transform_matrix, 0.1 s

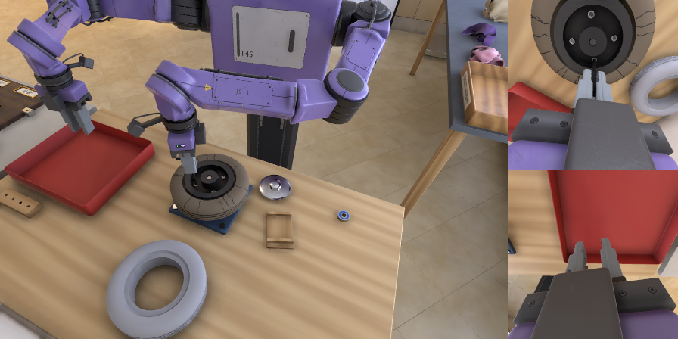R 431 -420 172, 0 0 -100, 0 -100 0, 25. L 477 -116 148, 0 0 -100, 95 32 0, 8. Base. Camera 898 123 637, -67 -13 -73, -22 98 2
right matrix: 1.000 0.004 -0.001 0.431 0.004 -1.000 -0.001 -0.420 -0.001 0.001 -1.000 0.172; gripper: 0.025
left matrix: -0.318 0.948 -0.001 0.477 0.948 0.318 0.003 -0.116 0.003 0.000 -1.000 0.148; gripper: 0.008
base: 0.000 0.000 0.000

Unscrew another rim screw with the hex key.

left matrix: -0.318 0.948 -0.002 0.476 0.948 0.318 0.003 -0.115 0.003 -0.001 -1.000 0.144; gripper: 0.000
